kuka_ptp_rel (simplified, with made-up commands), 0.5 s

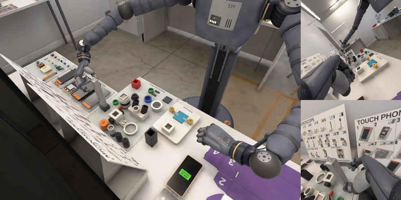R joints 47 63 -56 63 136 -45 -15, 621 -405 142, 6 77 -64, 100 -8 0, 41, tips 15 19 124, 24 75 125, 6 75 125, -10 41 66, -22 39 60. L joints 60 36 -62 55 132 -86 -95, 571 167 147, -11 -49 -87, 18 85 -50, 0, tips 21 -44 80, 18 -47 124, 6 -44 74, -10 -40 66, -22 -39 60. Torso joints 743. Base. Camera 942 232 754, -50 -42 -75, -59 80 -5

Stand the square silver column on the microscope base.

R: PTP_REL {A1 -1.29, A2 -0.93, A3 -0.41, A4 2.43, A5 -1.18, A6 3.69, A7 1.47}
R: GRIP(41.7)
